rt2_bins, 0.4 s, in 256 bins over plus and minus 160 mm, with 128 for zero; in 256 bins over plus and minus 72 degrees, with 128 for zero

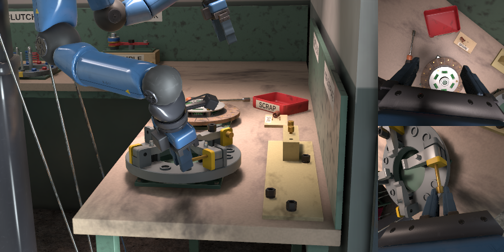R 328 -339 82, 20 48 -86, 47 -81 -35, 14. L 532 332 246, 33 -1 -94, 13 -99 5, 94. Base. Camera 229 -1557 511, 9 96 -28, 99 -10 -2

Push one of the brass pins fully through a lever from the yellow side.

0 135 132 128 128 128 128 254 128 128 128 128 128 128 0 128 128 128
